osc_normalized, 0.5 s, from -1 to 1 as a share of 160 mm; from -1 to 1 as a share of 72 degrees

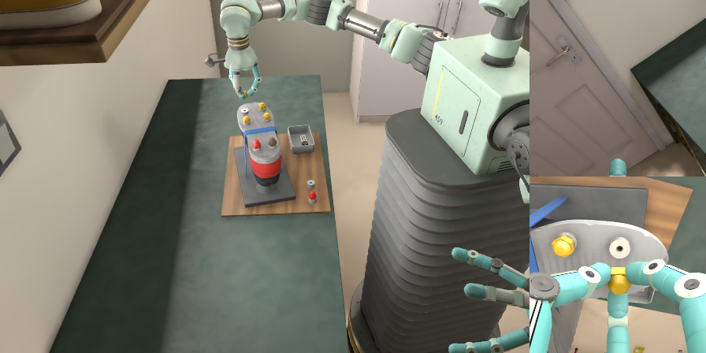R 549 -380 263, -1 0 -100, -49 -87 0, 14, tips 0 -15 146, 14 8 146, -13 8 146. L 359 477 370, 89 -45 -7, -45 -89 -2, 142, tips 0 82 147, 71 -41 147, -71 -41 147. Base. Camera 679 778 927, -11 -75 -65, -98 20 -6

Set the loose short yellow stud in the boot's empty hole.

[0.006, -0.004, -0.021, 0.004, -0.002, 0.002, 1.00, 0.000, 0.000, 0.000, 0.000, 0.000, 0.000, 0.000, 0.000, 0.000, 0.001, -0.002, 0.000, 0.000, 0.000, 0.000, -1.00, 0.000, 0.000, 0.000, 0.000, 0.000, 0.000, 0.000, 0.000, 0.000, 0.000, 0.000, 0.000]
